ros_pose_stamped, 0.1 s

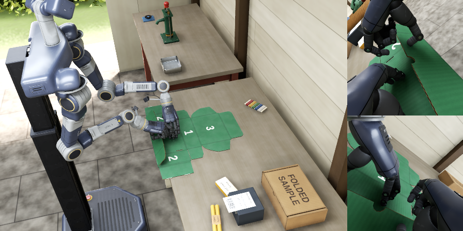R 427 -49 51, 27 -4 -96, 95 -15 27, 27, tips 17 18 106, 16 77 108, 6 44 74, -10 40 66, -21 39 60. L 469 38 16, 2 -1 -100, 2 100 -1, 96, tips 15 12 123, 21 -104 125, 4 -108 125, -13 -107 122, -28 -104 102. Base. Camera 256 -1456 1314, 13 77 -62, 97 -22 -8
right_pose: {position: {x: 0.4265, y: -0.0494, z: 0.0511}, orientation: {x: 0.754, y: 0.642, z: 0.091, w: 0.101}}
right_gripper: {position: 0.0272}
right_thumb: {thumb_x: 0.0170, thumb_y: 0.0181, thumb_z: 0.1061}
right_index: {index_x: 0.0161, index_y: 0.0767, index_z: 0.1076}
right_middle: {middle_x: 0.0065, middle_y: 0.0438, middle_z: 0.0743}
right_ring: {ring_x: -0.0096, ring_y: 0.0402, ring_z: 0.0662}
right_little: {little_x: -0.0213, little_y: 0.0392, little_z: 0.0600}
left_pose: {position: {x: 0.4691, y: 0.0384, z: 0.0158}, orientation: {x: 0.008, y: 1.000, z: -0.006, w: 0.008}}
left_gripper: {position: 0.0960}
left_thumb: {thumb_x: 0.0150, thumb_y: 0.0122, thumb_z: 0.1230}
left_index: {index_x: 0.0213, index_y: -0.1044, index_z: 0.1247}
left_middle: {middle_x: 0.0036, middle_y: -0.1084, middle_z: 0.1251}
left_ring: {ring_x: -0.0125, ring_y: -0.1069, ring_z: 0.1216}
left_little: {little_x: -0.0281, little_y: -0.1044, little_z: 0.1022}
base: {forward: 0.0000, left: 0.0000, turn_left: 0.000}

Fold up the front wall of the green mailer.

right_pose: {position: {x: 0.4020, y: -0.0485, z: 0.0631}, orientation: {x: 0.754, y: 0.642, z: 0.093, w: 0.106}}
right_gripper: {position: 0.0270}
right_thumb: {thumb_x: 0.0166, thumb_y: 0.0179, thumb_z: 0.1055}
right_index: {index_x: 0.0155, index_y: 0.0768, index_z: 0.1077}
right_middle: {middle_x: 0.0065, middle_y: 0.0438, middle_z: 0.0744}
right_ring: {ring_x: -0.0097, ring_y: 0.0403, ring_z: 0.0654}
right_little: {little_x: -0.0211, little_y: 0.0392, little_z: 0.0600}
left_pose: {position: {x: 0.4650, y: 0.0396, z: 0.0065}, orientation: {x: 0.009, y: 1.000, z: 0.015, w: 0.000}}
left_thumb: {thumb_x: 0.0151, thumb_y: 0.0120, thumb_z: 0.1231}
left_index: {index_x: 0.0211, index_y: -0.1057, index_z: 0.1242}
left_middle: {middle_x: 0.0051, middle_y: -0.1055, middle_z: 0.1268}
base: {forward: -0.0001, left: -0.0001, turn_left: 0.000}
